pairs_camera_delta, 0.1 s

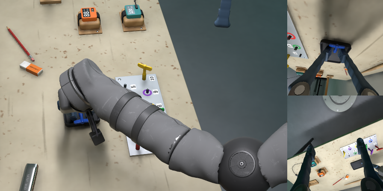R 182 -212 1116, -5 70 72, -9 71 -70, 124. L -151 40 1147, -16 24 96, -97 14 -20, 19. Camera 1678, 5 -70 -72

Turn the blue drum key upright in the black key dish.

R: position x=+0 y=+0 z=+0 | L: position x=+1 y=+1 z=+0 rotation rx=-0.3 ry=+0.1 rz=-0.2 grip=+1
